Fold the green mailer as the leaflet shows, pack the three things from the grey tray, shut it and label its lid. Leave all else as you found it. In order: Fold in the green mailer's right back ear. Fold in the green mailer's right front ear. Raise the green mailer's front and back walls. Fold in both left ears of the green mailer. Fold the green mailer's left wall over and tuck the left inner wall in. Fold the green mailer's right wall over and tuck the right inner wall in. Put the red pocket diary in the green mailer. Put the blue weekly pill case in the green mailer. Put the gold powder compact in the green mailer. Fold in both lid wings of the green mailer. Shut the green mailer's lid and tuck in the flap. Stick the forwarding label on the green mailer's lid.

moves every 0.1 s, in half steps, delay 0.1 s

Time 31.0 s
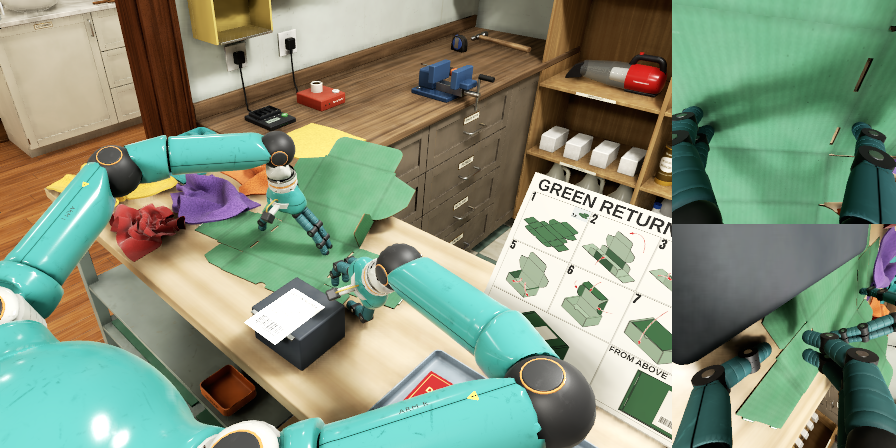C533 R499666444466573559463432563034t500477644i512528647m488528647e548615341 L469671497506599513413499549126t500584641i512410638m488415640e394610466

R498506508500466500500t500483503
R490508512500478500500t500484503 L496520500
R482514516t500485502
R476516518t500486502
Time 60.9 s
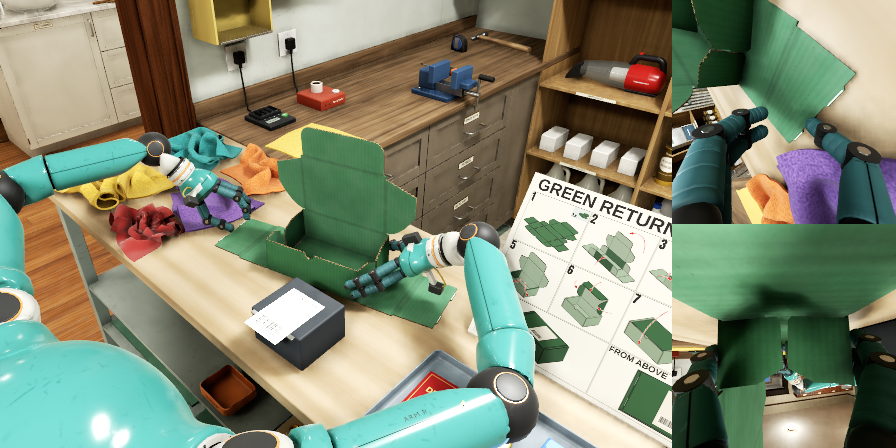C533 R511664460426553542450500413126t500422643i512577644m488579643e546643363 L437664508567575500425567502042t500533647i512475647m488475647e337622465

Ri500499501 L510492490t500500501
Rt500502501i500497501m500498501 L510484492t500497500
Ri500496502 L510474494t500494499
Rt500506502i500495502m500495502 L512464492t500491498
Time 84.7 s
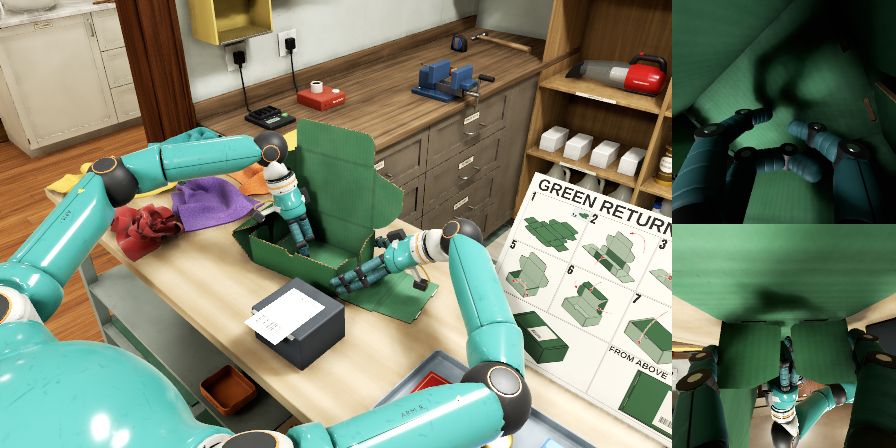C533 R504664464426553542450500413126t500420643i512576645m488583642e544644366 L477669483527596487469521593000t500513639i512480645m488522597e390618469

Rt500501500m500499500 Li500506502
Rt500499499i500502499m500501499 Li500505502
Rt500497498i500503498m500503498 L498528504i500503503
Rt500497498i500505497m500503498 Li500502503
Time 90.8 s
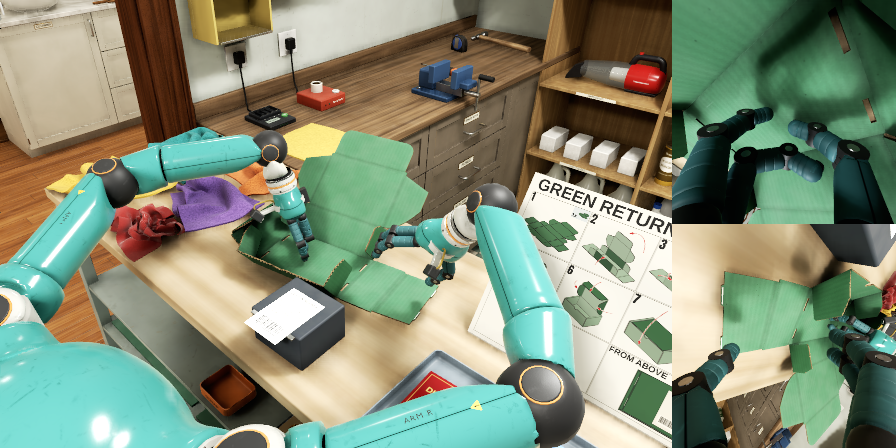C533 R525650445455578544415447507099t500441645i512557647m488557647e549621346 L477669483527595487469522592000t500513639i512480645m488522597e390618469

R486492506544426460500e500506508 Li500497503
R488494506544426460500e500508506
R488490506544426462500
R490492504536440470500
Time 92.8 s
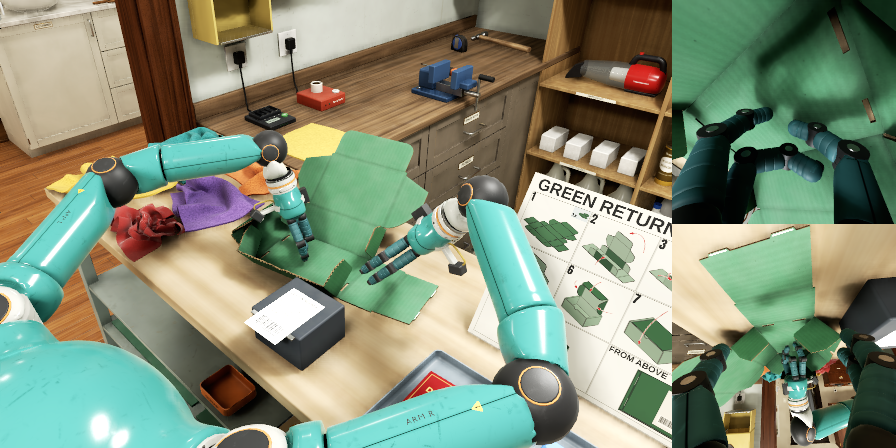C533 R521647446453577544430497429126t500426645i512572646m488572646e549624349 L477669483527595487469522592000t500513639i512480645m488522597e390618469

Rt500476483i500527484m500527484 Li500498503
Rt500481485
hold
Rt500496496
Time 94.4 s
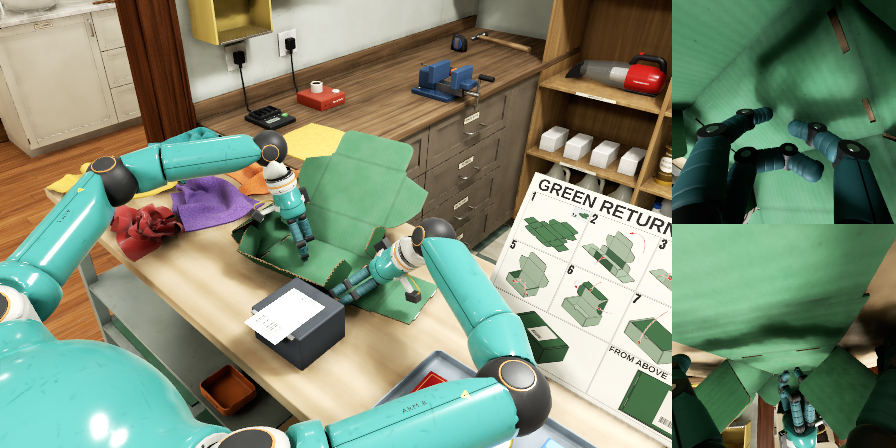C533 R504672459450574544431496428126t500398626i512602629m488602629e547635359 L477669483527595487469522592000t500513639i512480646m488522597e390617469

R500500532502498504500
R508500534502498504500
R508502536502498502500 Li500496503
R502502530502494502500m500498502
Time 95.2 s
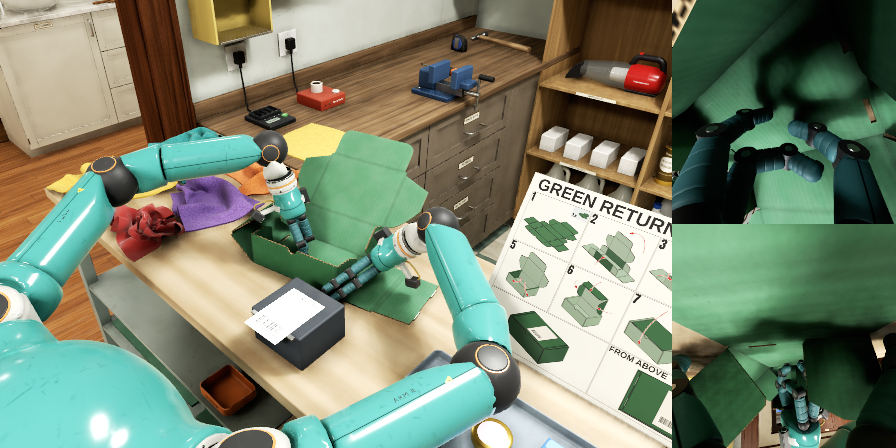C533 R503671468439569539443495418126t500398626i512602629m488604627e542640371 L477669483527596487469521593000t500513639i512480645m488522597e390617469

R490490508508500506500m500495504e504500494 Li500496503
R494490504m500496503 Li500496504
R494492506502504502500
Li500497503
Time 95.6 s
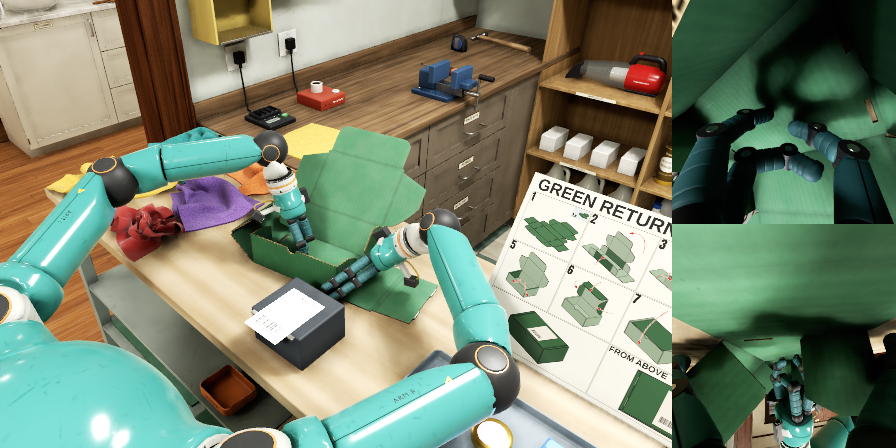C533 R502670468436566540445497416126t500398626i512602629m488601629e542640371 L477669483526596487469521593000t500513639i512481645m488522597e390618469

hold
Rt500503503i500496503 Li500496504
R498492504502504502500t500512510i500487508m500499500
R496486500504504504500t500504503i500487508
R496482498504502504500t500498498i500488508m500501500
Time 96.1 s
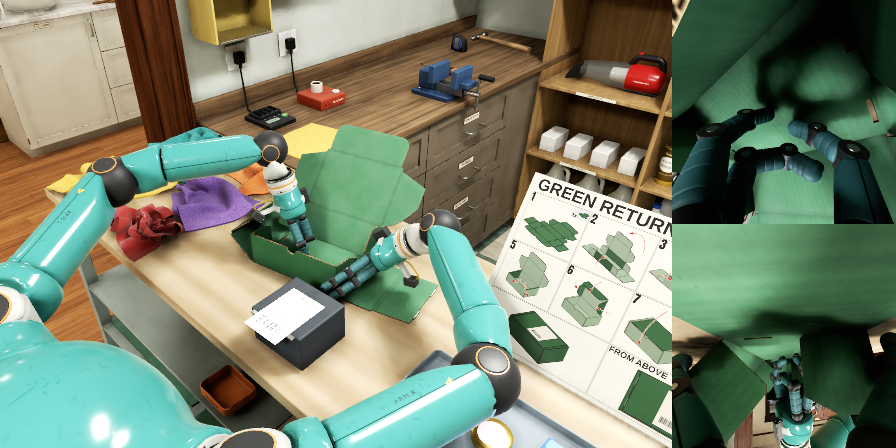C533 R502669468435564541445498417126t500401628i512597632m488600630e542641370 L477669483526596487469521593000t500513639i512482644m488522597e390618469

R496482498504500504500i500490507 Li500495504
R498482498506500506500i500494504
R500482498506502506500t500510507i500496501m500491506 Li500494504
R500484498504502506500t500521513i500490504m500484511
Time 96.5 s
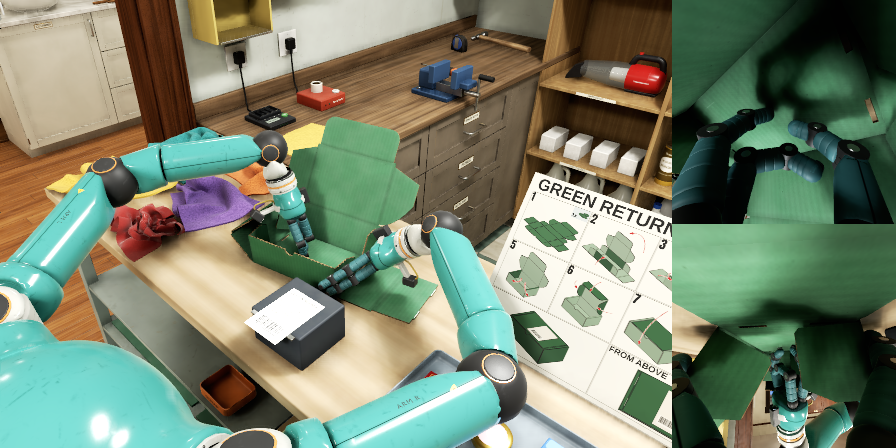C533 R501666467433560544445499417126t500399626i512587639m488603629e544641368 L477669483527595487469521593000t500513639i512481645m488522597e390618469

R500488500504500506500t500529516i500481507m500479513
R500492500504500506500i500481507m500485509 Li500493504
R502494502502500506500t500521509i500475509m500482507
R502494502502500506500t500523509i500469510m500480507
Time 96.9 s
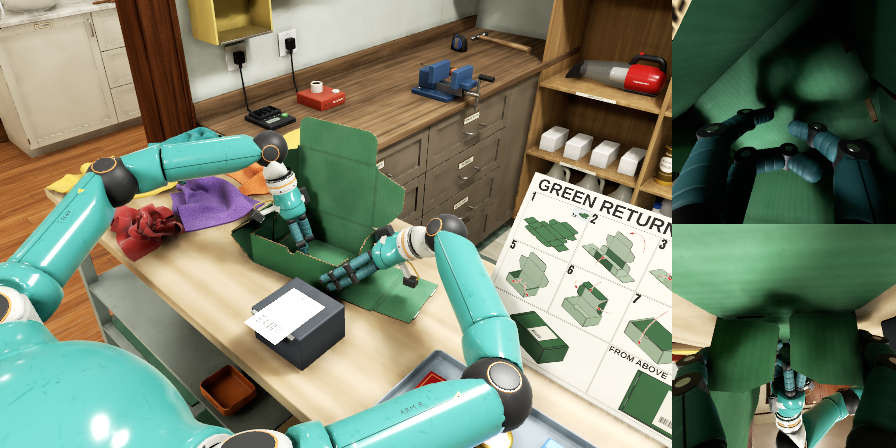C533 R501664466432556547444500417126t500421640i512578642m488585640e545642365 L477669483527596487469521593000t500513639i512481645m488522597e390618469

R502492502502500506500t500517507i500471509m500486505
R502494502502500504500t500518507i500474507m500490505
Rt500511505i500480506m500498502
Rt500506503i500484505m500503500
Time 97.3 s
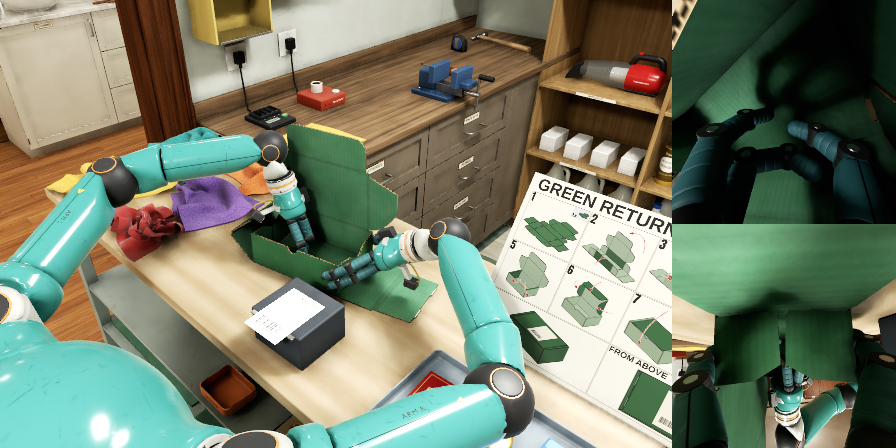C533 R501663465430553547444500417126t500423643i512575645m488576643e545643364 L477669483527596487469521593000t500513639i512481645m488522597e390618469

Rt500503502i500486505m500504499
Rt500500501i500489504m500504498 L500522500
R500498504t500500501i500490503 L498488502
R500500504t500501500i500492503m500499501 L498446504502498502500i500492504
R500502502t500502500 L494408508502488500500e500452486
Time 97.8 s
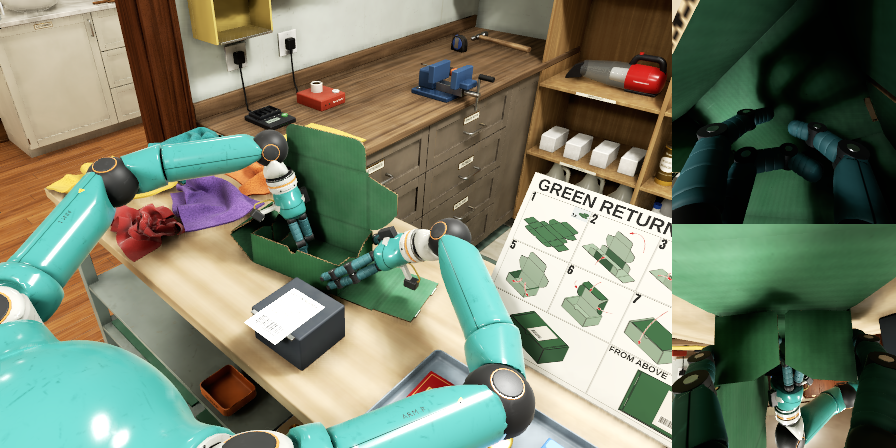C533 R501663466430553548444500417126t500419642i512575645m488582642e545643364 L477668484525596487468521593000t500513639i512478647m488522597e390617469

R500502498t500502501i500495502m500499501 L484398514502476500500i500501499
L474402526500464498500i500504498
Ri500496502 L466410534496454496500
Rt500503501i500497501 L448428538484444488500i500503499
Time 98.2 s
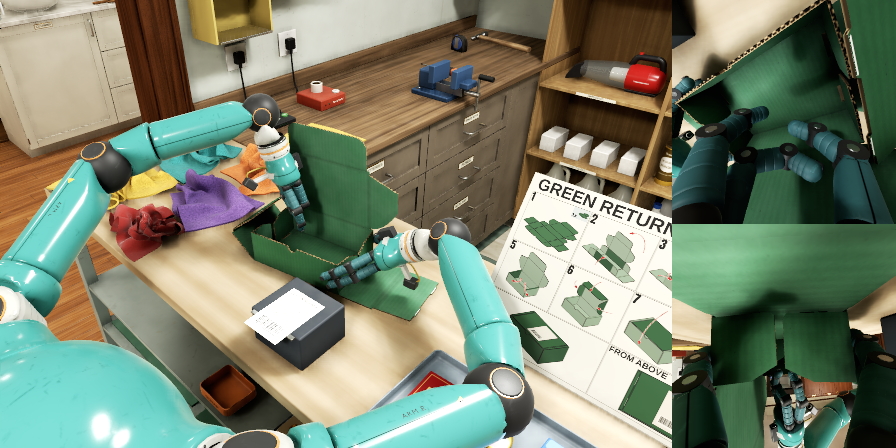C533 R501663466430553547444500417126t500416641i512574645m488581643e545643365 L474648487528596492454521586000t500513639i512476648m488522597e389608466

R500502500 L434450536470438478500e412492510
L424476534460436470500e382512512
L422498530456438462500e366532510
L428528524456444454500e350552500
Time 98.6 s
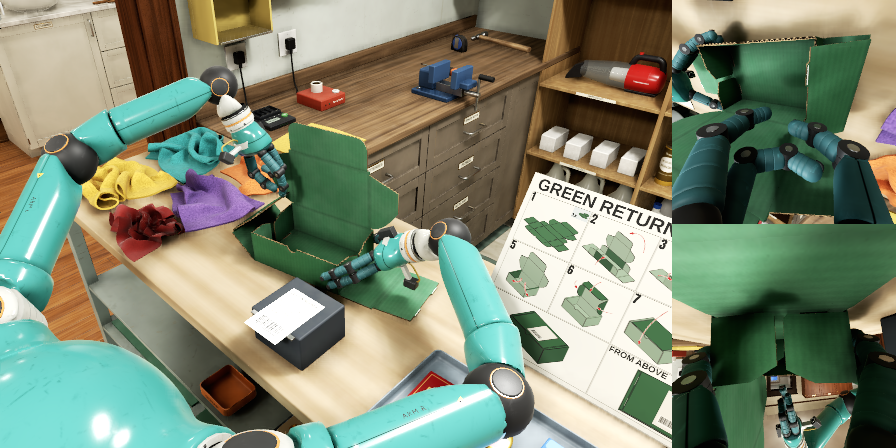C533 R501663466430553547444500417126t500417641i512575645m488582642e545643364 L461636495545589490427543553000t500513639i512479647m488522597e371606468

L436550520460448450500e352556486
L460540510474466466500e406540486
Le466514492
R502502500 L502504500498500498500
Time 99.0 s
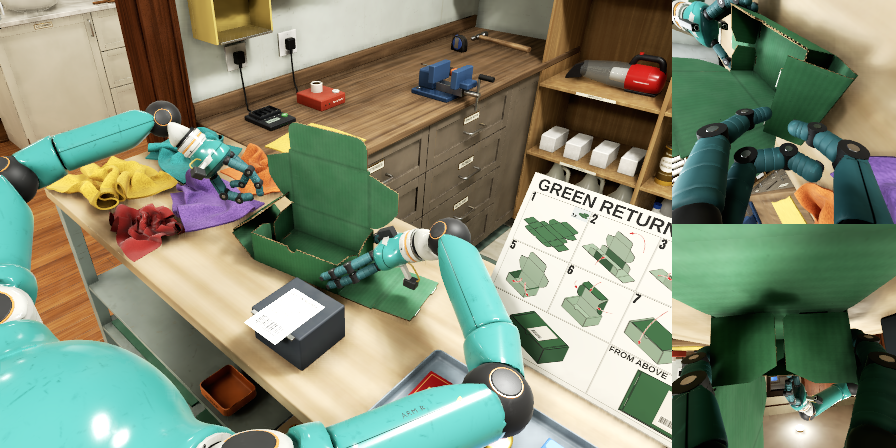C533 R501663466430553547444500417126t500417640i512575645m488582642e545644365 L449643499573568490433573510000t500513639i512479647m488522597e343616466

hold
hold
Lt500505501i500495500
hold
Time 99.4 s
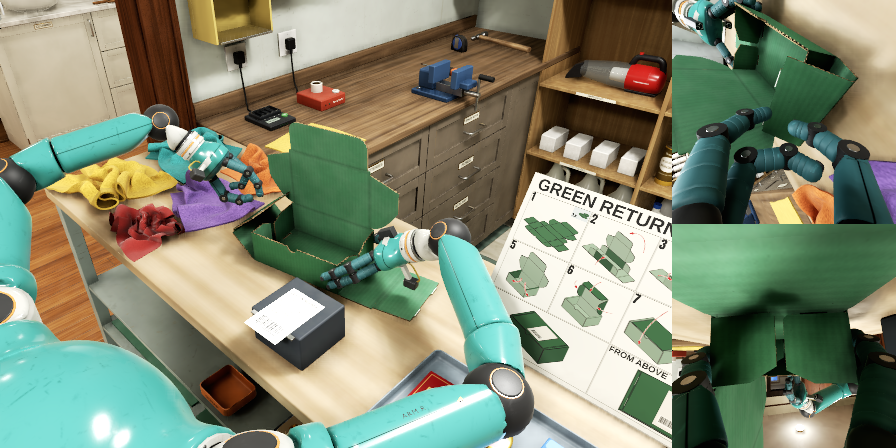C533 R501663466430553547444500417126t500417640i512575645m488582642e545644365 L449643499574567490434574510000t500513639i512479647m488522597e343616466

hold
L500500500t500502501
hold
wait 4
L504518518506500492500
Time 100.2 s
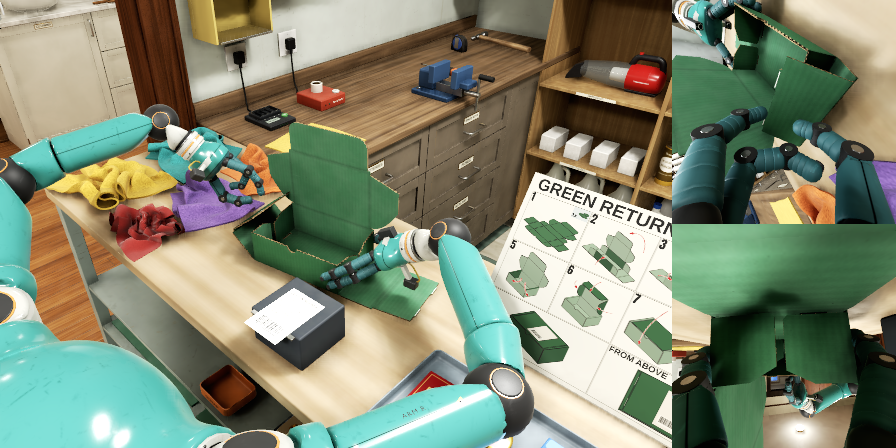C533 R501663466430553547444500417126t500417640i512575645m488582642e545644365 L449643499573567489434574510004t500518640i512474647m488522597e343616466

L504538534510502486500
L486548536510502486500
L472548528510502490500
L486544510506500492500
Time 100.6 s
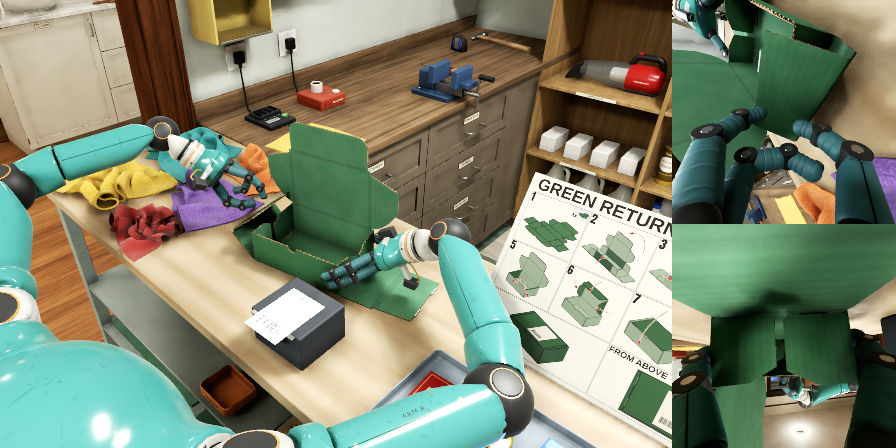C533 R501663466430553547444500417126t500417640i512575645m488582642e545644364 L448650505578562492439578515004t500518640i512474647m488522597e341620467

L514538494504500494500
L534522480506500492500
L540508474508500492500
L542504472510500498500
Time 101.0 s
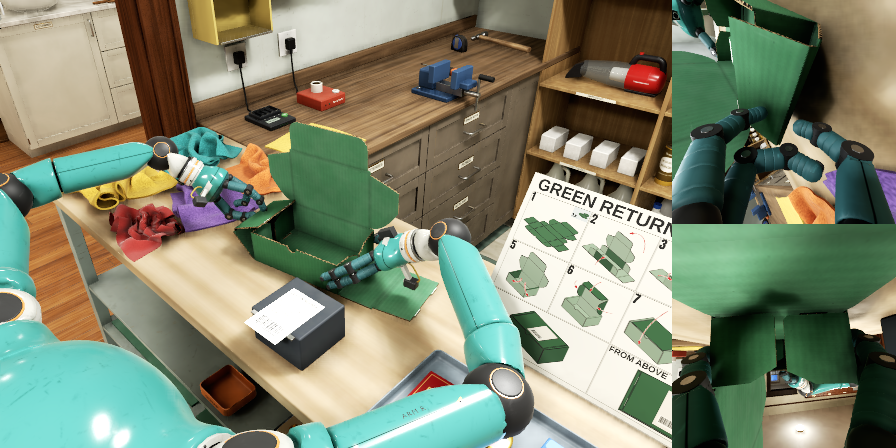C533 R501663466430553547444500417126t500417640i512575645m488582642e545644364 L450657505582558495444581518004t500518640i512474647m488522597e339624466

L542504472512498506500i500501500e518484504
L540498472512498506500t500498497i500504500e522476504
L536492476510498508500t500499497i500507499
L522498480508494524500t500500497i500509498
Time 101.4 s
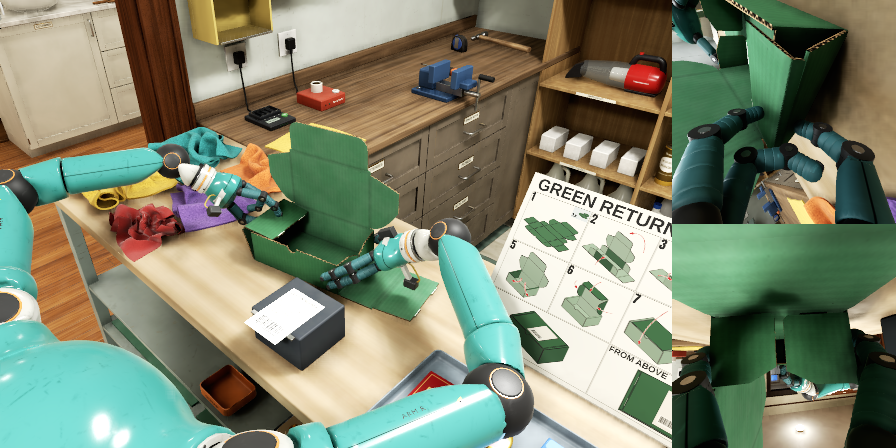C533 R501663466430553547444500417126t500417640i512575645m488582642e545644364 L458657499581558501443579524005t500519640i512471647m488522597e342621467

L510510484506490542500t500499497i500508498
L504514486506488552500t500496496
L504512490508488556500t500492495i500503500
L504506494508486556500e588448498
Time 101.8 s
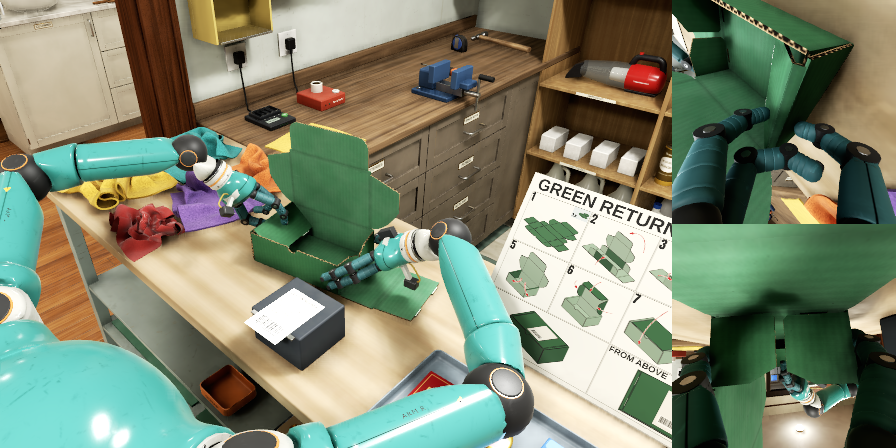C533 R501663466429553547444500417126t500417640i512575645m488582642e545644364 L461658495563577508424560525002t500519636i512478646m488522597e352614468

L506502496508486554500
L508498498508486554500
L508498500508486554500
L508496502508486554500
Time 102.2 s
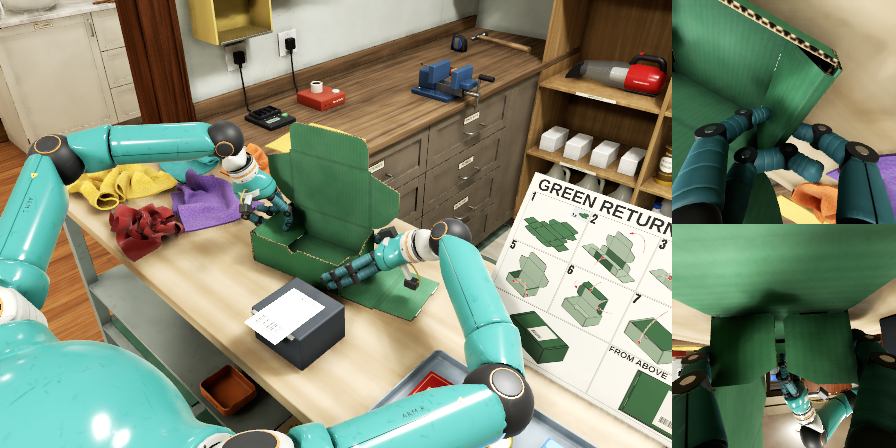C533 R501663466429553547444500417126t500417640i512576645m488582642e545644364 L461659495528594518405524519000t500515634i512478646m488522597e371605467

L506496502506488550500
L504498500504492532500
L502498498502498514500
Lt500502506i500494501
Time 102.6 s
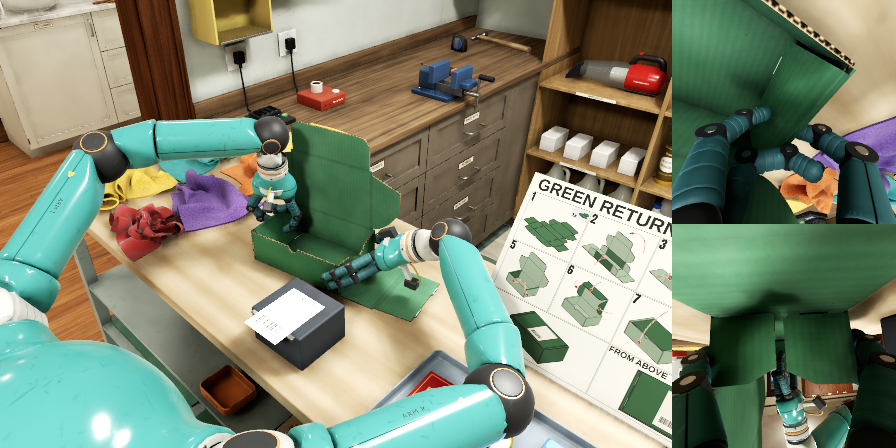C533 R501663466430553547444500417126t500416640i512575645m488582642e545644364 L461659495494597523401491512000t500516634i512478646m488522597e391602463

Lt500502507i500490501m500499502
Lt500501506i500487500
L500502500i500490500m500500501
Lt500496498i500496500
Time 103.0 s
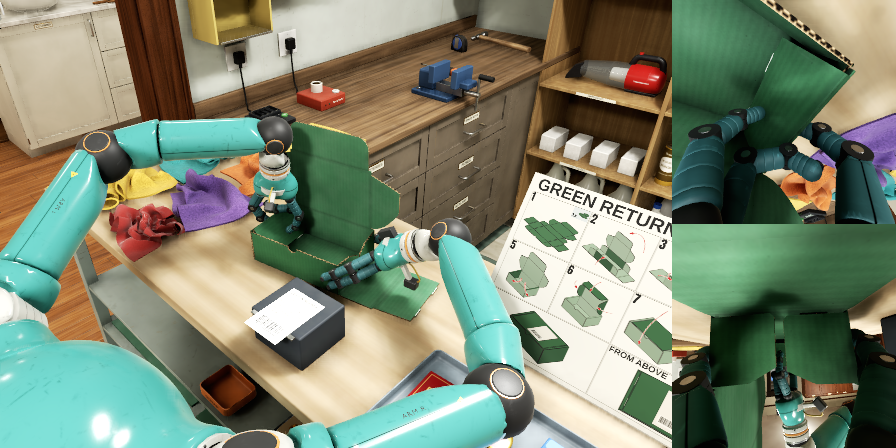C533 R501663466430553547444500417126t500416640i512575645m488582642e545644364 L461659495493597523401490512006t500518641i512469647m488521598e392602463

Lt500499497i500506500m500500499
Lt500504499i500503500
Lt500510501i500512501
Lt500513503i500519495
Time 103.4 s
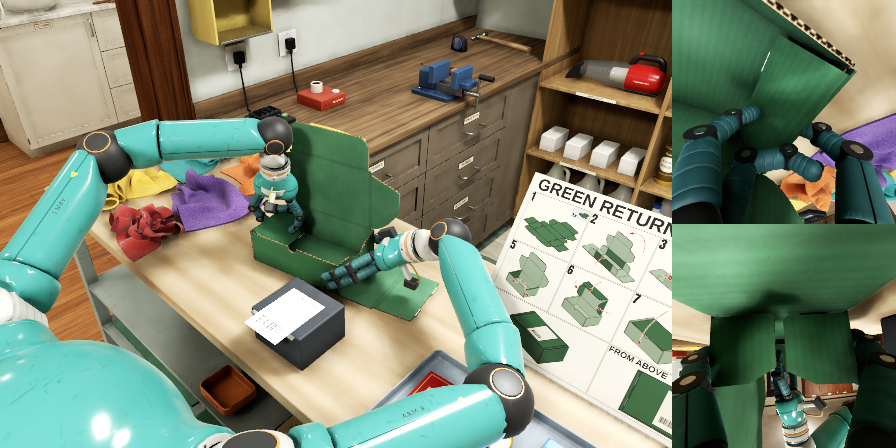C533 R501663466430553547444500417126t500416640i512575645m488582642e545644364 L461659495493597523401490512008t500519640i512467647m488522597e392602463

Lt500507502i500519495
Lt500497500i500519494
Lt500492499i500518493
Lt500489498i500517492
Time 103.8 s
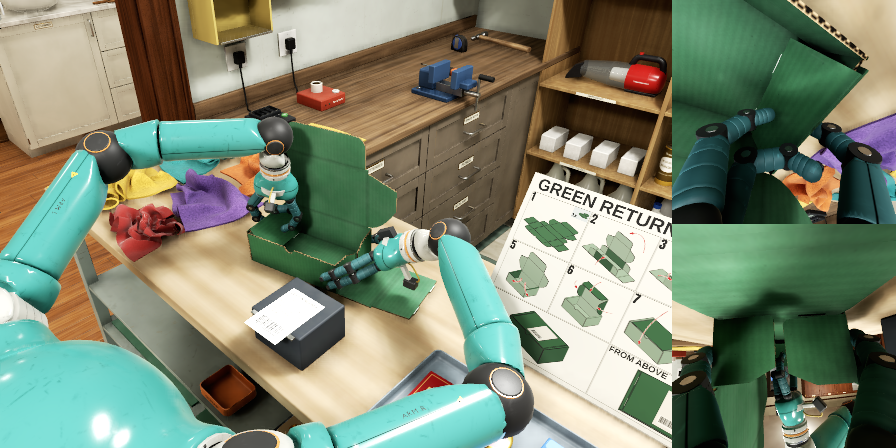C533 R501663466430553547444500417126t500417640i512575645m488582642e545644365 L461659495493597523401490512009t500529643i512484643m488522597e393602463

Lt500487496i500517491
Lt500487496i500516490
Lt500489496i500515490
Lt500491496i500515489m500500501
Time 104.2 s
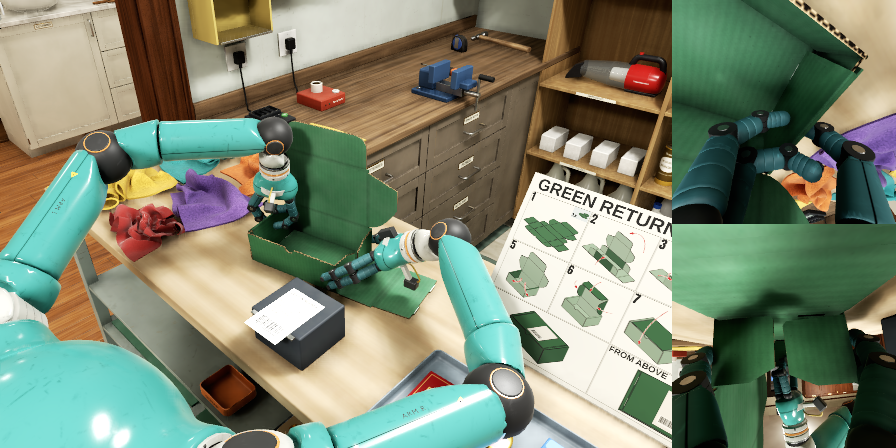C533 R501663466430553548444500417126t500416640i512575645m488582642e545644364 L461659495493597523401490512000t500521641i512499636m488522597e392602463

Lt500493496i500515488
Lt500495497m500500502
hold
hold
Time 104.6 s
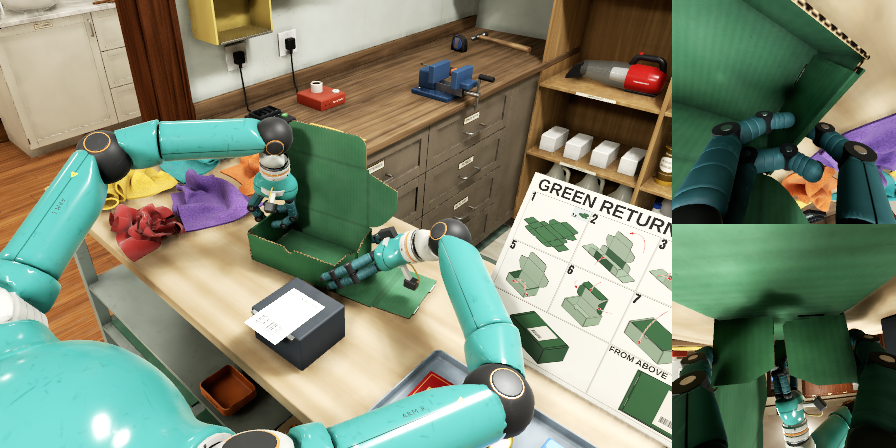C533 R501663466430553548444500417126t500416640i512575645m488582642e545644364 L461659495493597523401490512000t500522641i512503634m488522597e392602463

hold
R498500506500498500500
R496500512
R494500516500498500500 Lt500498500m500500499
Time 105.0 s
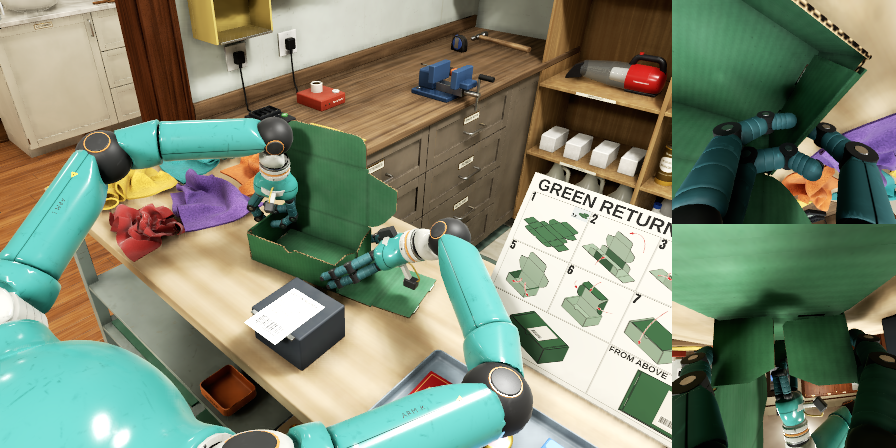C533 R501663466429553547445500417126t500416640i512575645m488582642e545644365 L461659495493597523401490512000t500524641i512504633m488522598e392602463

R494500516500498500500 Lt500492499
R494500512 Lt500487496
hold
Li500507494
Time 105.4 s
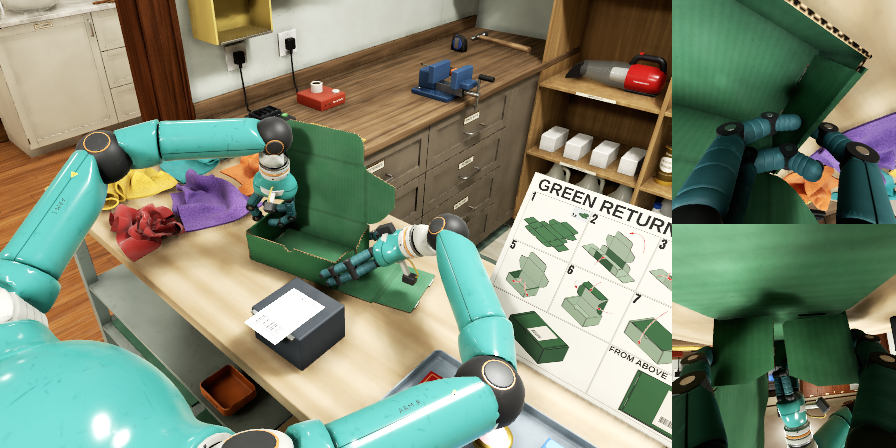C533 R500663469429553546446500416126t500416640i512575645m488583641e543644368 L461659495492597523401489512000t500526643i512508630m488522597e392602463

R496500502500500500500
hold
Rt500504502i500495502m500495502
Rt500511505i500489504m500486506
Rt500520509i500480506m500478508
Rt500530510i500473506m500471509
Ri500474505m500478506
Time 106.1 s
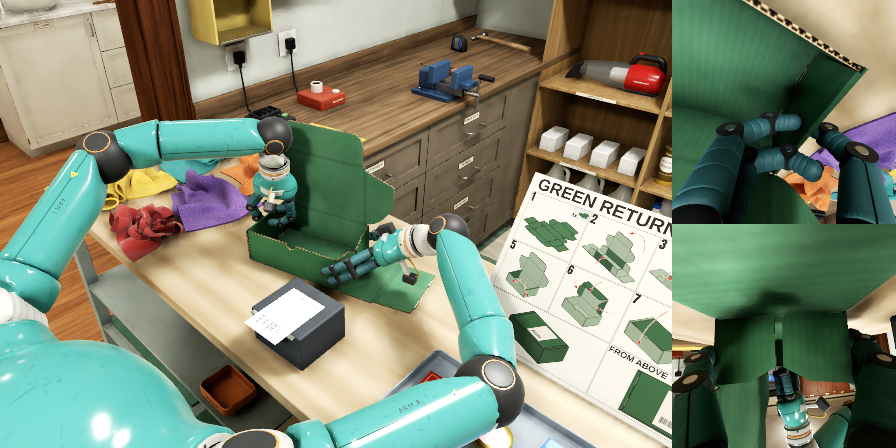C533 R501663469429553546446500416126t500419642i512572646m488573646e543644368 L461659495492597523401489512000t500526643i512508630m488522597e392602463

Rt500524508i500478504m500484505
Rt500518507i500483503m500488504
Rt500513505i500487502m500492503
Rt500510504i500490502m500496502
Rt500509504i500492502m500499501
Rt500508504i500494502m500501500
Rt500506504i500495502m500502500 L502500498500498498500
Rt500506503i500496501 L492506500500492498500
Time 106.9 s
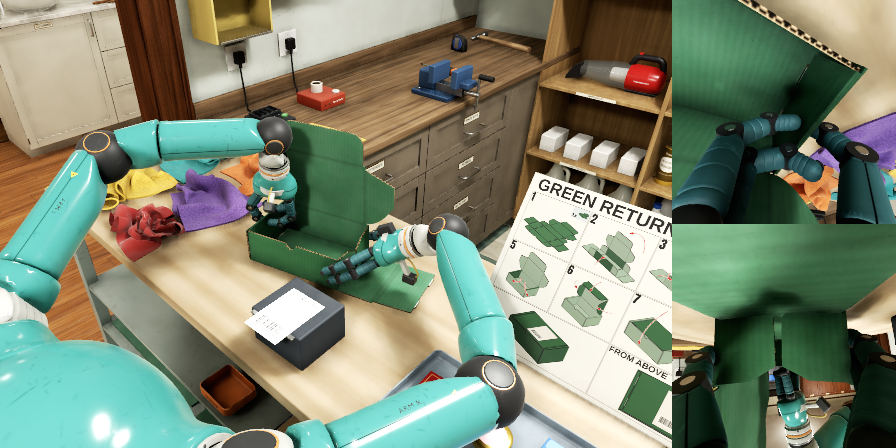C533 R501663469429553546445500416126t500417641i512571646m488575645e543644368 L461659495492597523401489512000t500526643i512508630m488522597e392602463

Rt500506503m500501500 L484512504500488500500e492498502
L484518504e492500502
Rt500505502m500500499 L490522504498496500500e494504504
L494528504t500488496
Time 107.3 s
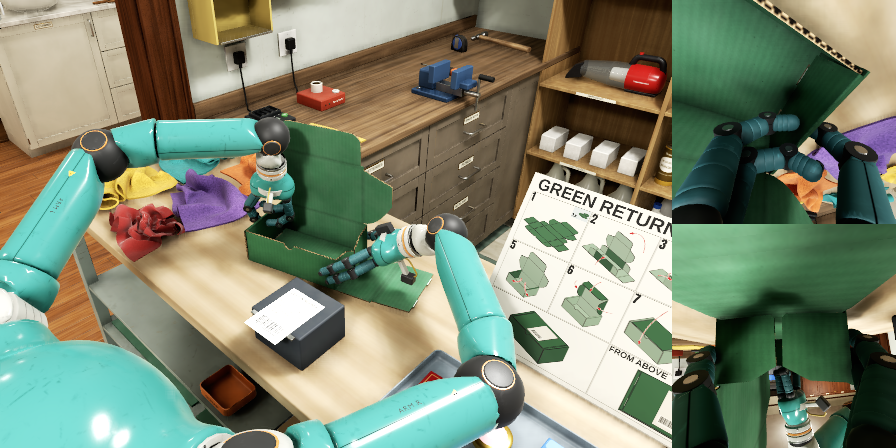C533 R500663469429553546445500416126t500418642i512572645m488578645e543644368 L459659495492597523401490506000t500525642i512506629m488522597e391601463

Rm500501500 L494532504498498502500t500489497
Ri500494502m500501500 L494532504500498508500t500488496
R502502502t500507503i500492503m500498501 L494530504500496514500m500500502
Rt500506503m500498501 L494530504500496518500m500500505
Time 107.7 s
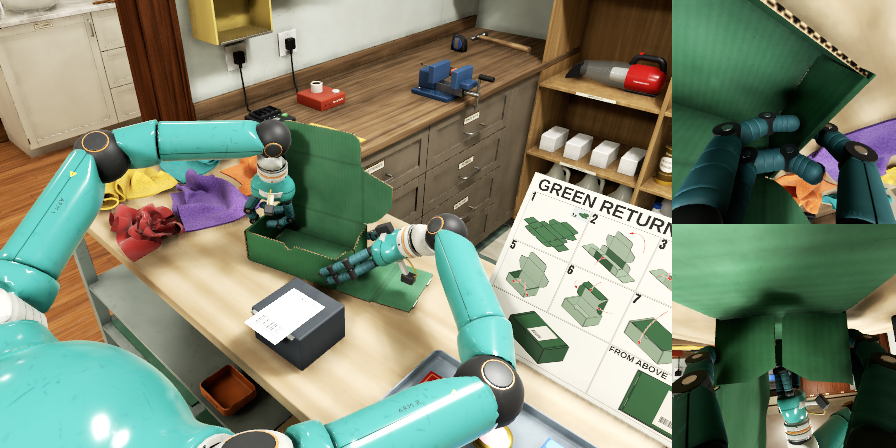C533 R500663469429553546446500416126t500418641i512572645m488578644e543644369 L459661495490597523401488505000t500525642i512506628m488522595e393601463

L494530506500496518500
Ri500493502m500498501 L494530506500496516500
Ri500494502 L494528506498496514500
L494526506498496510500
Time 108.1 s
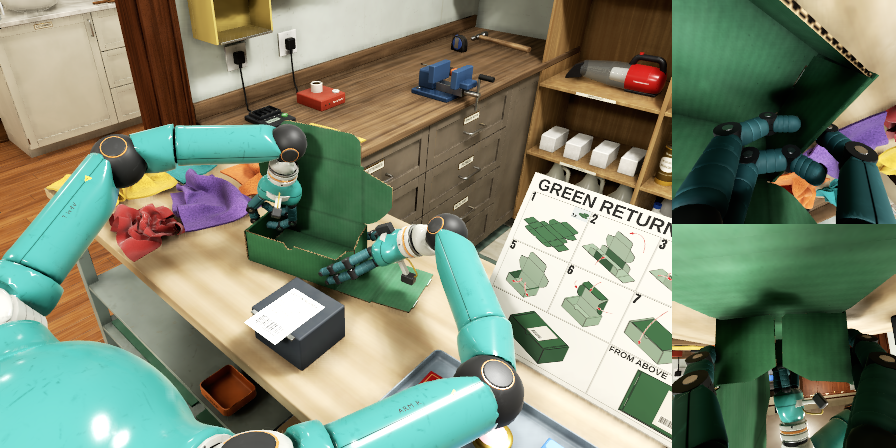C533 R500663469429553546446500416126t500418642i512572646m488577645e543644369 L459661495477594524403476502000t500525642i512507627m488523595e400603460

hold
Rm500499500 L492522504m500499501
Ri500495501 Lm500498501
Rt500505502
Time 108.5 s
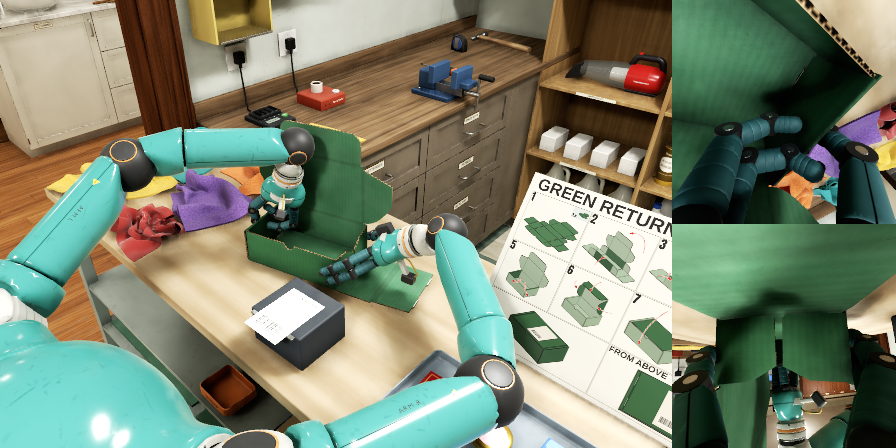C533 R500663469429553546446500416126t500418642i512573645m488577645e543644369 L459662495472593524404471501000t500526642i512508625m488522596e403604460

Ri500494502 Lm500497503
Rt500505503m500498501 Lt500504499i500495507
Lt500501498i500486511m500499504
Rt500506503i500493502 Lm500501503
Lt500499498i500484509m500503504
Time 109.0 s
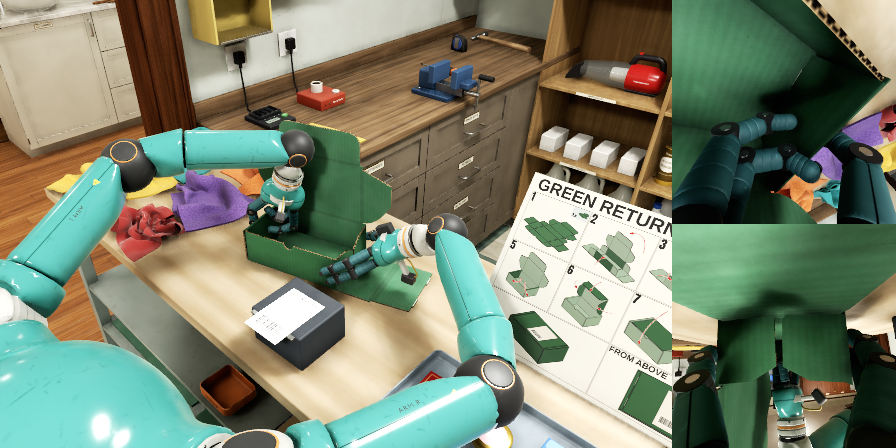C533 R500663469429553546446500416126t500418642i512572645m488576645e543644369 L459664495472593523404471501002t500529641i512501633m488520596e403604460

Rt500505502i500495501 Lt500499499i500483508m500503504
Rt500504502m500501500 Lt500500499i500484507m500503504
Lt500500498i500489505m500502505
Ri500495502m500502499
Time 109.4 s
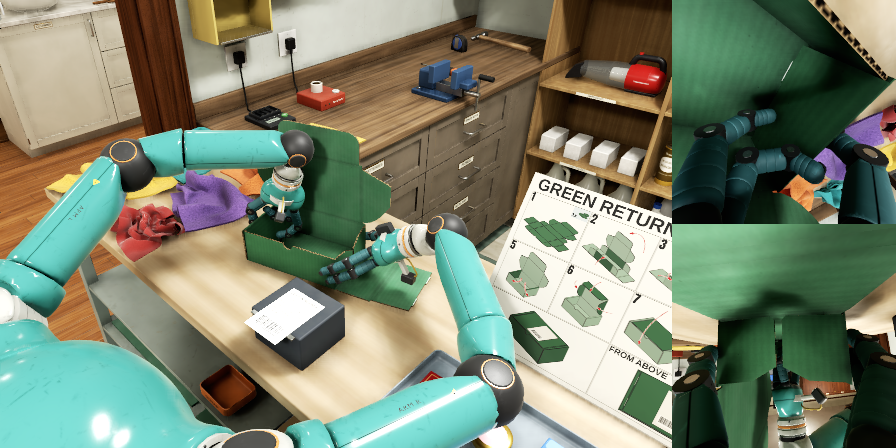C533 R500663469429553546446500416126t500418642i512572645m488577645e543644369 L459664496472593524404471501012t500532640i512482642m488523596e403604460

Li500510500m500497502
Lt500499498i500510499m500495503
Ri500495502 Lt500500498i500513498m500493504
Li500513497m500493507
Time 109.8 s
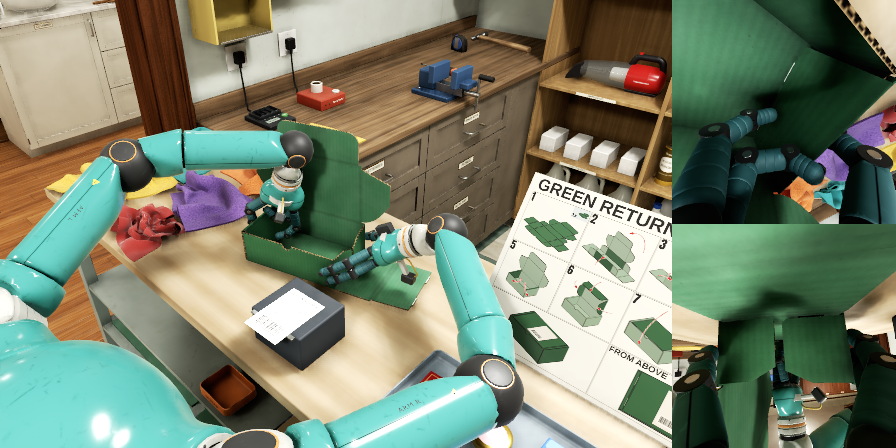C533 R500663469429553546446500416126t500418642i512573645m488579644e543644369 L459664496472593524404471501012t500532639i512486643m488521595e403605460

Lt500501499i500513497m500496508
Rt500504502i500496501 Lm500501504
Rt500504501i500503500m500498501
Rt500503501i500504500
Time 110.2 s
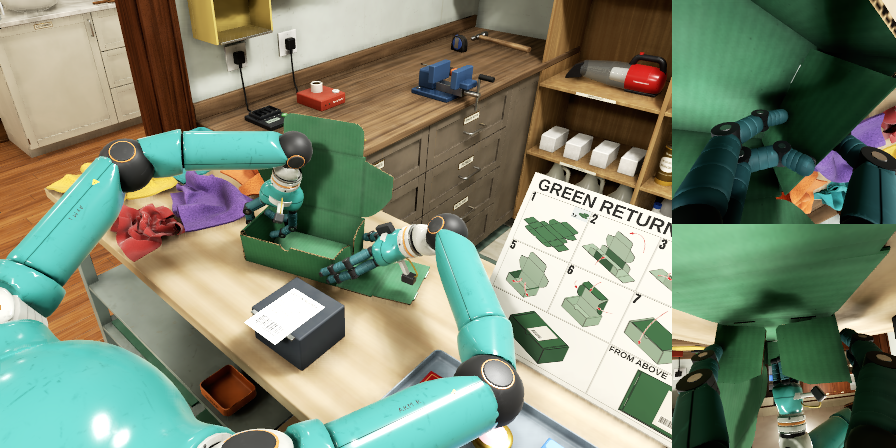C533 R500663469429553546446500416126t500422644i512568647m488579644e543644369 L458665496473593523404472501012t500536638i512497642m488518602e402605460

Ri500506500m500496503 Lt500498499i500489501m500506492
Ri500503500m500497502 L496496500500500494500t500499498i500490500m500506491
L490490500500498486500t500500498i500490500m500506490
L486484498500498482500i500488500m500503495
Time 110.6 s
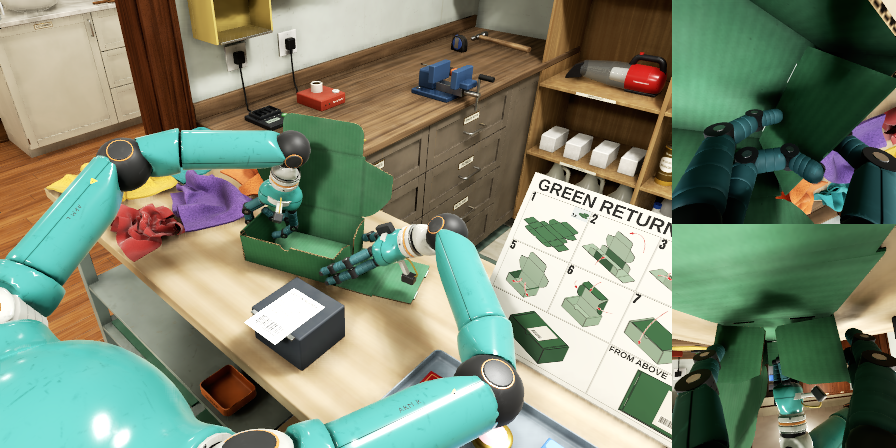C533 R500663469429553546446500416126t500424645i512575647m488575646e543644369 L458664496475594523403474501013t500536637i512489642m488523595e401604461

L486484498498498480500t500501499i500491502m500499502
L488484498498498480500t500501499i500496503m500497505
L486484500498496480500i500506503m500497505
L490488500500498486500i500508502
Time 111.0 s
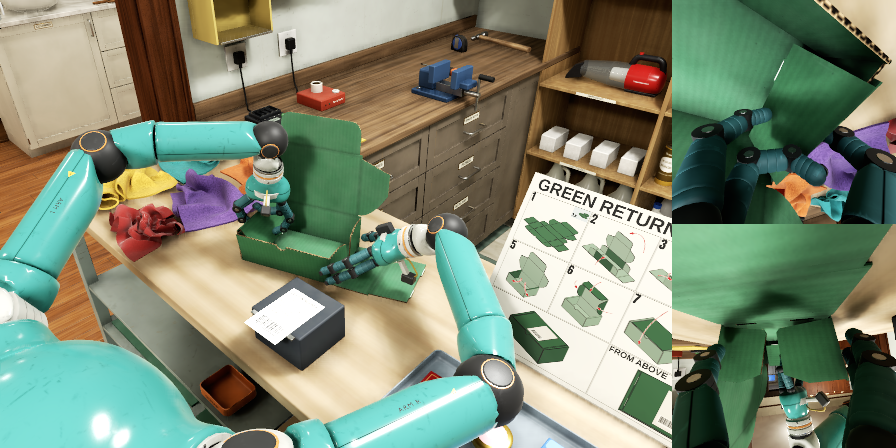C533 R500663469429553546446500416126t500424645i512575647m488575646e543644369 L455661496489597522401489499019t500537636i512479644m488523595e390602463

Li500510500
Lt500500499i500509499
Lt500500498i500506499
Li500503500
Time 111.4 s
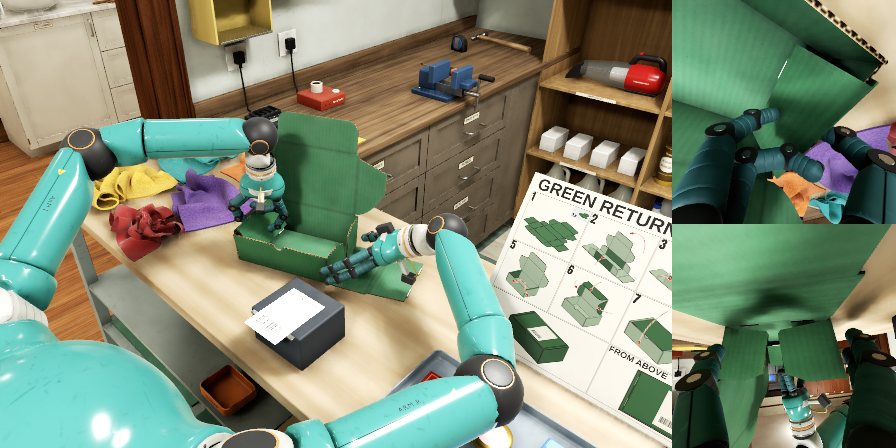C533 R500663469429553546446500416126t500424645i512575647m488575646e543644369 L454660496493597522400493498017t500539635i512487646m488522597e385601464

Lt500499498i500501500
Lt500499505i500512498
Lt500488505i500518491
hold
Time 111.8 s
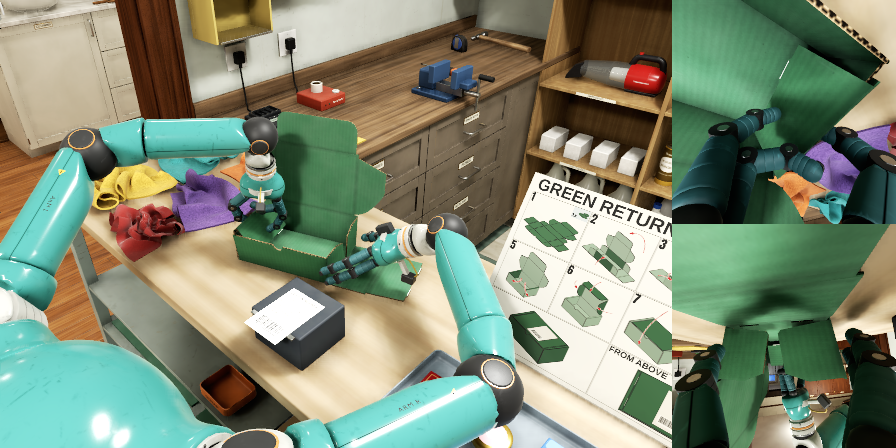C533 R500663469429553546446500416126t500424645i512575647m488575646e543644369 L454660496493597522400493499016t500540637i512491646m488522597e385601464

Li500509495
Li500503498
Li499502500
Li499501500
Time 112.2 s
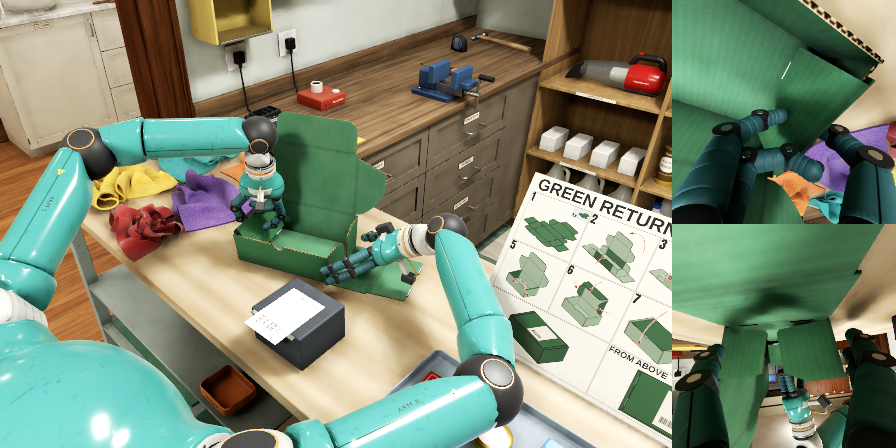C533 R500663469429553546446500416126t500424645i512575647m488575646e543644369 L454659496493597522400493499010t500535640i512495643m488522597e385601464

hold
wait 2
Rt500493496i500507495m500507496
Rt500484490i500516489m500516490
Rt500479485i500522486m500522486
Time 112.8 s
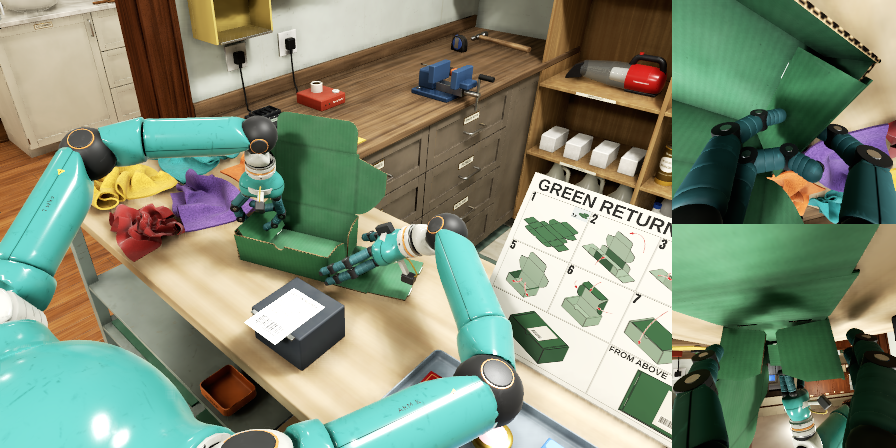C533 R500663469429553546446500416126t500421643i512577645m488578645e543644369 L454659496493597522400493499010t500534640i512494643m488522597e385601464

hold
hold
hold
R502502504500498500500
